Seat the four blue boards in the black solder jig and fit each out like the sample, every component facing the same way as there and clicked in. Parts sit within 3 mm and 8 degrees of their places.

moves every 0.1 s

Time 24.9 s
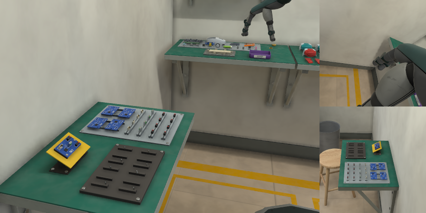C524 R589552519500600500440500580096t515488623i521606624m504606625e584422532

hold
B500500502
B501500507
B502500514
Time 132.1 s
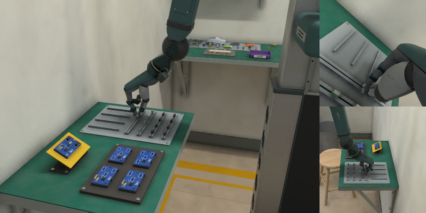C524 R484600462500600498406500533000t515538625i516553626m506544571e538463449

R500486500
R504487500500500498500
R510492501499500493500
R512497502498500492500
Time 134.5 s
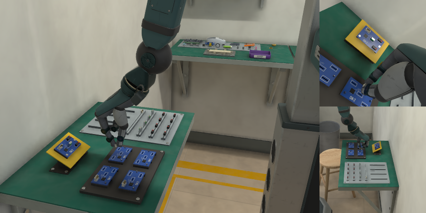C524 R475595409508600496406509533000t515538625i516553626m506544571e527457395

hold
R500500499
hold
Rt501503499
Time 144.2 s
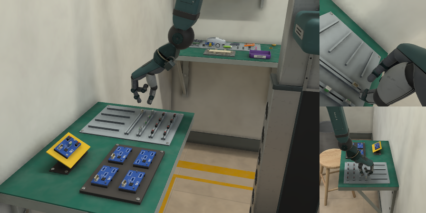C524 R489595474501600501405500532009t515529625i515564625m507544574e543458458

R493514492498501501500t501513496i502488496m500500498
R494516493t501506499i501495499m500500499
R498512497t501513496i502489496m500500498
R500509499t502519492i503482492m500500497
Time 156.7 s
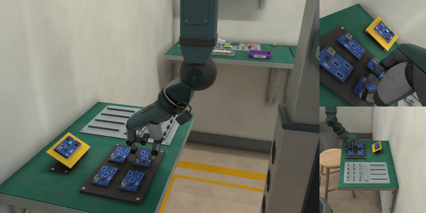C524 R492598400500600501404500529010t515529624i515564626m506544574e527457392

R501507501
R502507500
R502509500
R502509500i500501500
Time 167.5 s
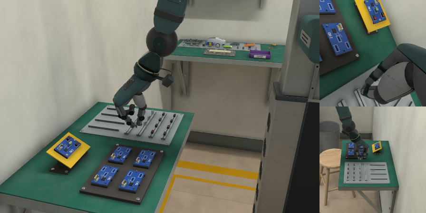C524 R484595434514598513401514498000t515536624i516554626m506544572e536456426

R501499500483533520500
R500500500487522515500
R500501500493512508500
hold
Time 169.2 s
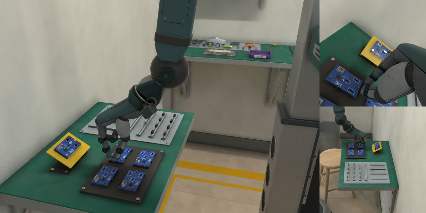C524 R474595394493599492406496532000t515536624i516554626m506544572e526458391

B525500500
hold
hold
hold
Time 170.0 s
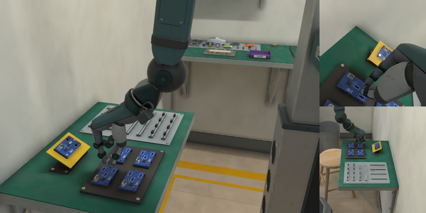C524 R473595391493599492406496532000t515536624i516554626m506544572e524458385

R497504497499501500500
R494508494498501501500
R496509495498501501500
R498507498
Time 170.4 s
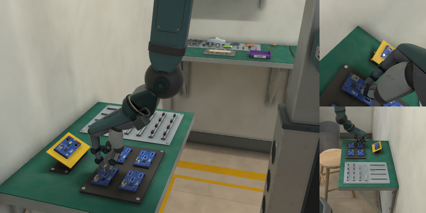C524 R471598389492599490406496534000t515536624i516554626m506544572e523461384

R500505500
hold
hold
R500500500
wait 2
R500501500
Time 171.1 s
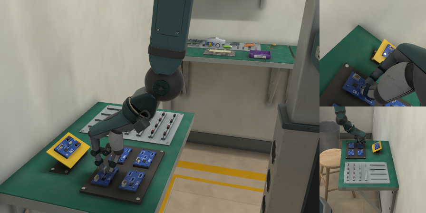C524 R471599389492599490406495534000t515536624i516554626m506544572e522462384

hold
R500502500
R500503500
hold
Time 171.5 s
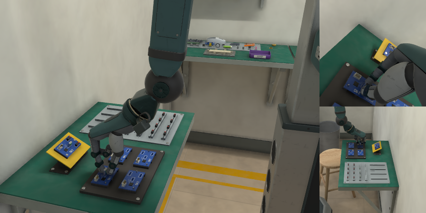C524 R471600389492599490406496534000t515536624i516554626m506544572e522463384

R500501500
hold
hold
hold
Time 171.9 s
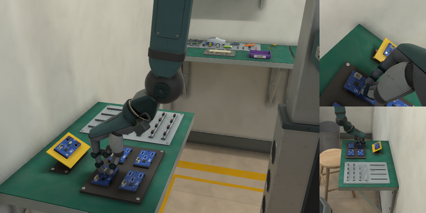C524 R471600389492599490406495534000t515536624i516554626m506544572e522463384

Rt500501500i500499500
Rt500501500i500500501
Rt500498500i500502500
Rt500495500i500504499
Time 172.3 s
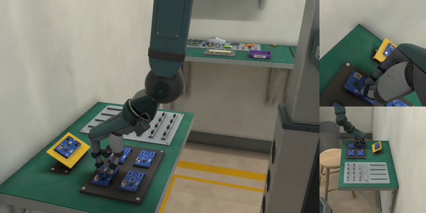C524 R471600389492599490406495534000t515535624i516555626m506544572e522463384

hold
Rt500498500i499505500
Rt500501500m500500501
Rt500501500m500500502
hold
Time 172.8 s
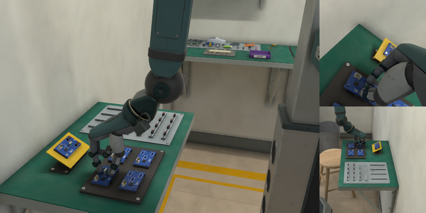C524 R471600389492599490406495534005t515533624i515561626m507544574e522463384

hold
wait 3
R500498500
R500497500
R500495500
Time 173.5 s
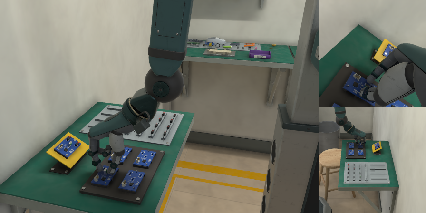C524 R471599389491599490406495534005t515533624i515561626m507544574e522463384

R501494500500499498500
R501493499500499496500
R504494498500499496500
R509496497
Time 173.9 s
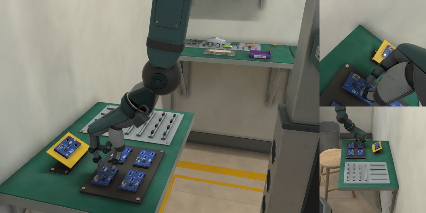C524 R473596388496599490405500533005t515533624i515561626m507544574e523459384

R510499497
R505500498
hold
hold
hold
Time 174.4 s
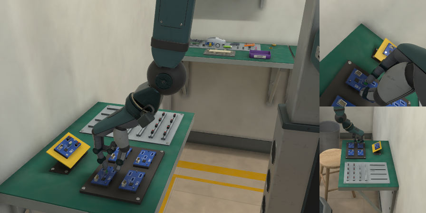C524 R475596388496599490405500533005t515533624i515561626m507544574e524459384

R500502500
R500505500
R501507500
R502509500
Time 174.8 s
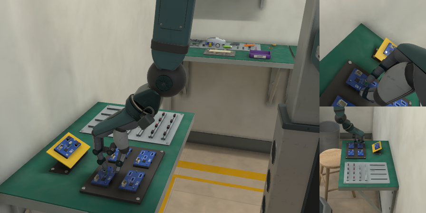C524 R474597388495599490405499533004t515533624i516560625m507544574e523460384

R502510500500500499500i500501500
R503512500
R503512499i500503501
R503512498i499504501
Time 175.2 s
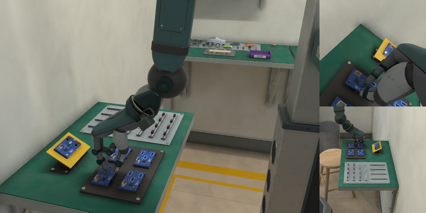C524 R474598388494599490406498533003t515533624i516558624m507544574e523460384

R503512497i499505502
hold
Ri499506502
Ri499507502
R503511498
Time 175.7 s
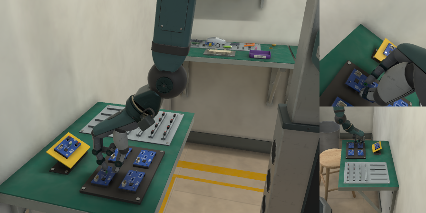C524 R474598388494599490406497533004t515533624i516558624m507544574e523460384

R503505498i499508503
R503499499
R502494499i499507502
R500490500i499505501
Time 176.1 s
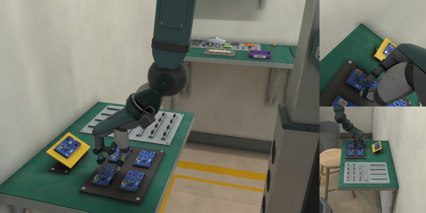C524 R475597388496599490405499533007t515533624i515565627m507544574e524459384

R500486500i500498499
R500485500501499499500i501495499
R499490499504492495500
R498497499509484490500i500498499
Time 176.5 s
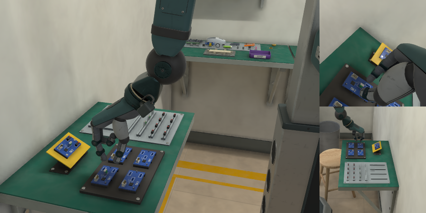C524 R475591388499600492404501529005t515533624i516562626m507544574e527454383

R497501499514472484500
R497502500518462479500
R498503499517455477500
R499503499515452477500
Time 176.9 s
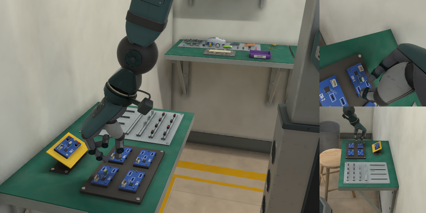C524 R475592389523595521405527482005t515532624i515561625m507544574e526454381

R500503499512451478500
R501503500508451478500
R501503500505451478500
R502503501502450479500
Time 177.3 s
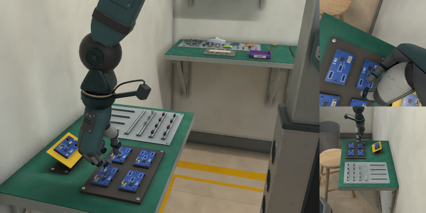C524 R475593390525582551451556434005t515532624i515561625m507544574e522460378

R503503503498451480500
R503502503495451480500
R502502504491452480500
R502501504488454481500
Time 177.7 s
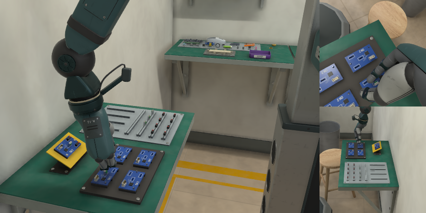C524 R475593391510580559513557419005t515532624i515561625m507544574e519469378

R502501505484455481500
R502501506481457481500
R501501506478459482500
R500501506475462483500
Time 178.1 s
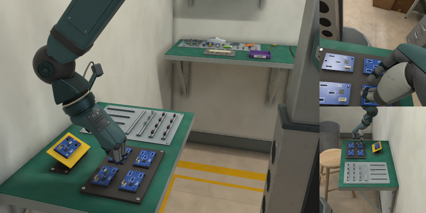C524 R476594393500593536579522442005t515533624i515561625m507544574e515480380

R500501504478471487500
R500501502484481491500
R500500500492490495500
hold
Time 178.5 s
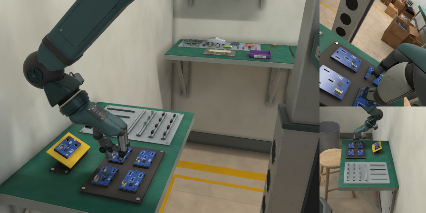C524 R476595394506599514594499466005t515533624i515561625m507544574e514490382

R500500499500500500500
hold
B499500500
B494500500
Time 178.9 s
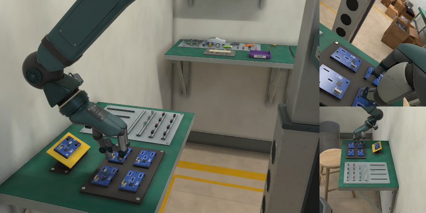C524 R476595394507599513594498467005t515532624i515561625m507544574e514490382

B483500500
B470500500
B459500500
B449500501
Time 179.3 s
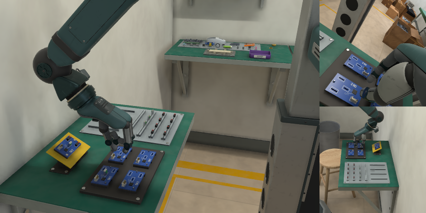C524 R479595404507599513594498467005t515532624i515561625m507544574e517490393

R500500501 B441500501
B436500501
B433500500
B433500500
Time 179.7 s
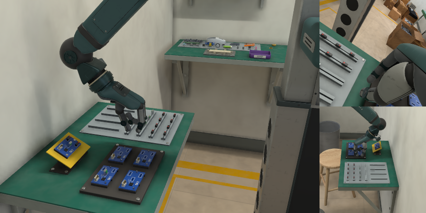C524 R485595430507599513594498467005t515532624i515561625m507544574e523490418

B434500501
B439500501
B446500501
B455500500
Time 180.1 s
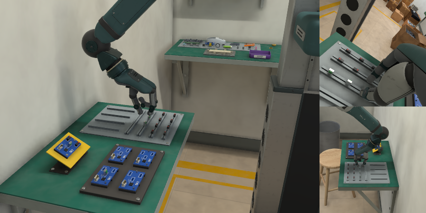C524 R491595455506599513595498467005t515532624i515561625m507544574e530490443

B466500500
B478500500
B490500500
hold
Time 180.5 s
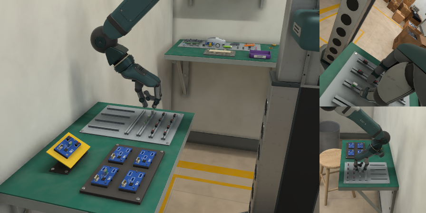C524 R494595465506599513595498467005t515532624i515561625m507544574e532490453

hold
hold
hold
R505506509498500501500
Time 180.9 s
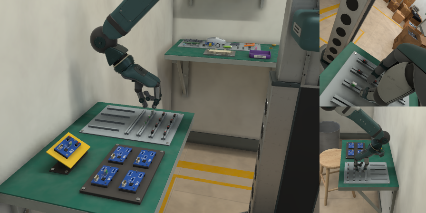C524 R494595464506599513595498467005t515532624i515561625m507544574e532490453

R508512515497500501500
R507514513497500501500
R502512505
R500508499
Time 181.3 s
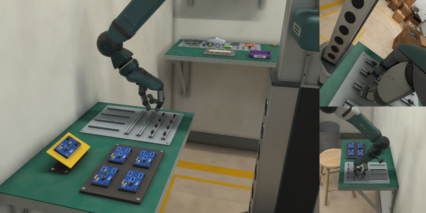C524 R496600469505599510595498468005t515532624i515561625m507544574e533492457

R500505498
hold
R500501500
hold
hold
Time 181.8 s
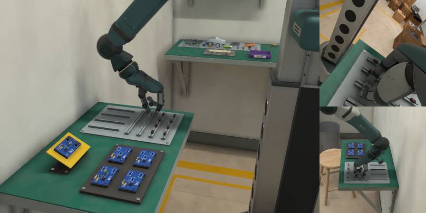C524 R496601468505599510595498468005t515532624i515561625m507544574e532493456

Rt500505500i501496500
hold
Rt500505500i501496500
Rt500505500i500496500
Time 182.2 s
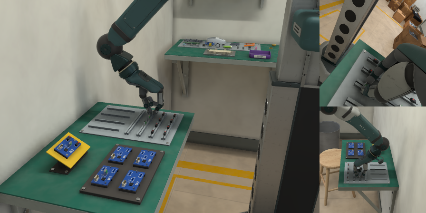C524 R496601468505599510595498468000t515537625i516557625m507544574e533493456

Rt500505500i500496500
Rt500502499i500499499
Ri500499499m500500499
Rm500500498
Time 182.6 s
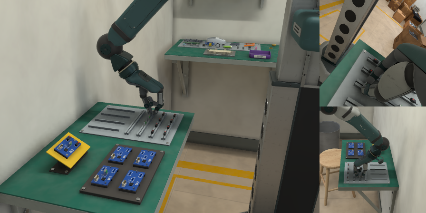C524 R496601468505599510595498468000t515538625i516557625m507544574e533493456

hold
Rm500500498
hold
hold
R500499500
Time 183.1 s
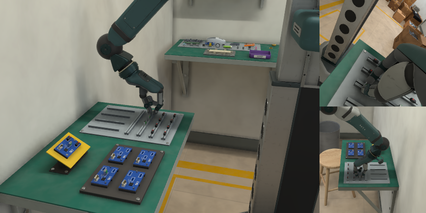C524 R496601468505599510595498468000t515538624i516557625m507544571e533493456

R500497500
R500497500
R500496500
R500494500
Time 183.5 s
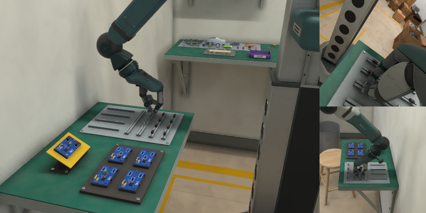C524 R496600469505599510595498468000t515538624i516557625m507544571e533492456

R500490500
R500487500
R501486500501501500500
R502490498506506502500
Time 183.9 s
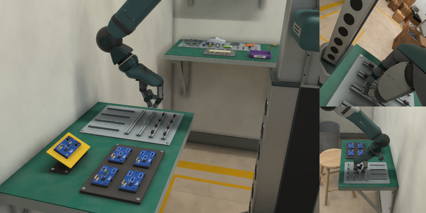C524 R496595469505599511594499467000t515538624i516557625m507544571e533488456

R502496496512513506500
R504500493520524511500
R506501491524533515500
R506501491524539517500
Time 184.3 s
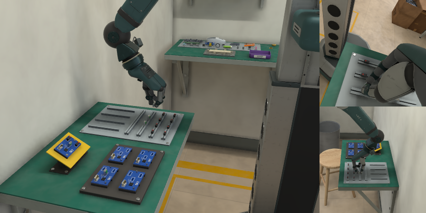C524 R497595467498594535578523442000t515538624i516557625m507544571e535476453

R506501492521542518500
R505501493517544518500
R504501494514546519500
R504500495510548520500
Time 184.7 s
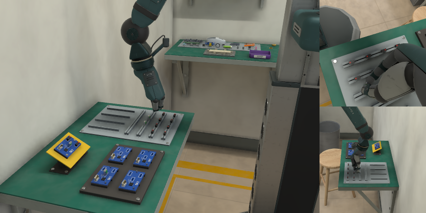C524 R500595464506581558521556420000t515538624i516557625m507544571e538465450

R504500496507548521500
R504500496503549521500
R504499496499550521500
R504499495496550522500
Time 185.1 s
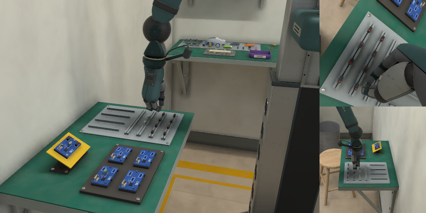C524 R502595462522582552449555434000t515538624i516557625m507544571e542457450

R505499496492550522500
R506499496489549523500
R506499497486547524500
R507499497483546524500
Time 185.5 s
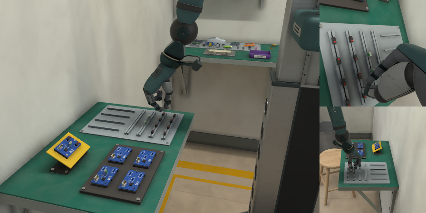C524 R504595459520596522404524482000t515538624i516557625m507544571e545452452

R508499498480543524500
R507500498482534520500
R505500499487523515500
R502500500493512508500
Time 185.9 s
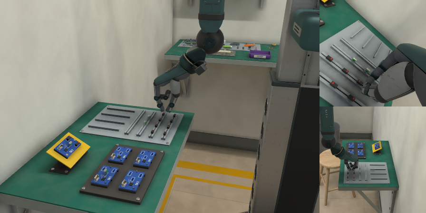C524 R506594457495600493404497529000t515538624i516557625m507544571e544455455

hold
R500500500
hold
B501500500
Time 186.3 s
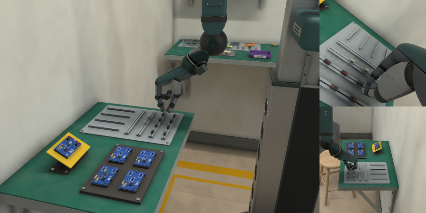C524 R507595457493599491406496533000t515538624i516557625m507544571e544456455

B506500500
B517500500
B530500500
B542500500
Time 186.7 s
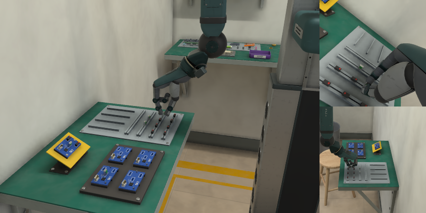C524 R505594451493599491405496532000t515538624i516557625m507544571e542456449

B551500500
B558500500
B563500500
B567500500
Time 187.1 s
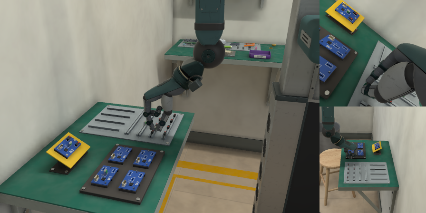C524 R498595425493599491405496532000t515538624i516557625m507544571e536456426

B567500500
B564500500
B559500500
B552500500
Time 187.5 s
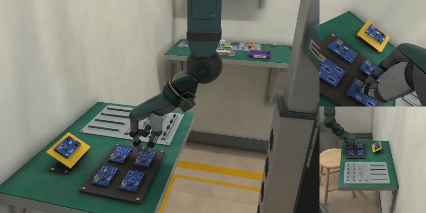C524 R492595399493599491405496532000t515538624i516557625m507544571e530456400

B543500501
B532500501
B520500500
B508500500
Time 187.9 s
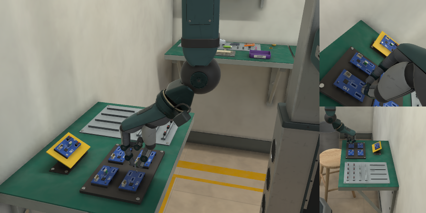C524 R489595387493599491405496532000t515538624i516557625m507544571e526456386

hold
hold
hold
hold
